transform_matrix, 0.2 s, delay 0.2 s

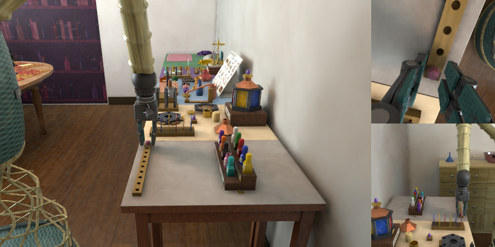R 589 12 38, 0 0 -100, -96 29 0, 29. Camera 431 -911 494, 29 87 -39, 95 -32 0
matrix: -0.294 -0.956 -0.003 0.589 -0.956 0.294 0.002 0.012 -0.001 0.003 -1.000 0.038; gripper: 0.029

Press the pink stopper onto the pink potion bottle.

gripper: 0.000
